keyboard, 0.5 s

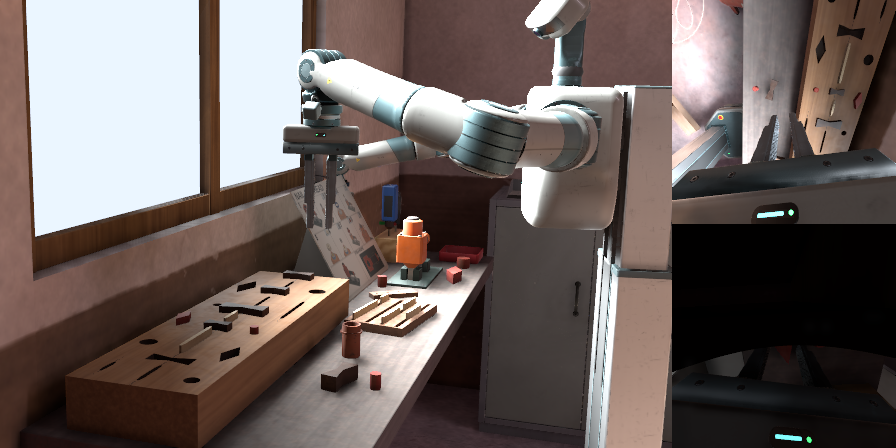R 12 497 2485, 0 100 0, 48 0 87, 47. L -24 241 1438, 0 100 0, -100 0 4, 21. Base. Camera 528, 0 17 99, 100 -2 0

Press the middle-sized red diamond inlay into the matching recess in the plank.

R> x47
